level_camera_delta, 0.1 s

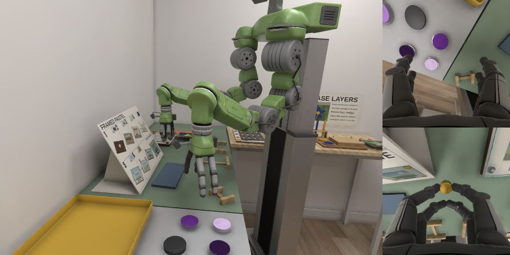R -115 390 1226, 6 100 -2, 19 1 98, 18, tips 18 -17 146, 18 17 146, -18 6 142, -18 -6 142. L 38 339 656, 0 100 0, -32 0 95, 126, tips 18 74 147, 18 -74 147, -18 -74 147, -18 74 147. Base. Camera 478, 1 26 97, 100 -4 0

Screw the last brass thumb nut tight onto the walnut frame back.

R505504556501480499485t500511496i501483493m500495498r500505498 L500500500500500500500
